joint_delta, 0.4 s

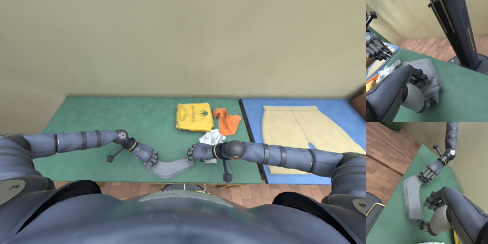R joints 41 53 -90 125 47 -32 -7, 288 -56 902, 2 14 -99, 14 98 14, 35, tips 15 22 125, 21 71 125, 4 71 125, -13 73 122, -28 74 109. L joints 47 59 -99 100 113 -43 -101, 285 208 818, -4 -9 -99, 41 91 -10, 31, tips 16 -29 122, 21 -74 125, 4 -76 125, -13 -76 122, -28 -78 109. Torso joints 831. Base. Head 3 58. Camera 119 3 1528, 53 3 -85, 5 -100 0

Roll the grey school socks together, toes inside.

R500500500500500500500501t500500500i500500500m500500500r500500500l500500500 L499498498504493505508505t499506502i500501501m500503501r500505500l500506500 B500500500 E499500
